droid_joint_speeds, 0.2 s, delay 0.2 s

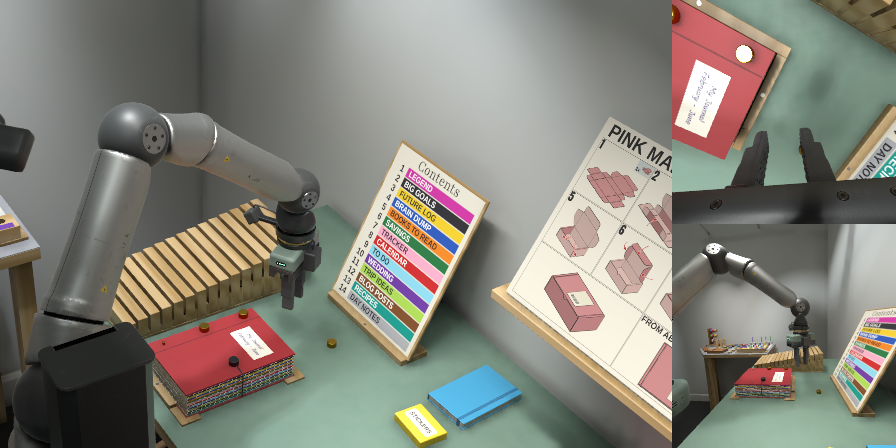R joints 47 38 -31 96 24 52 60, 234 -509 107, 0 0 -100, 54 -84 0, 30. Torso joints 494. Camera -1069 356 1282, 68 -49 -54, -56 -83 6

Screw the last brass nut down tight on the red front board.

[0.49, 0.07, 0.45, -0.26, -0.33, 0.05, -1.80, 0.73, 0.000]
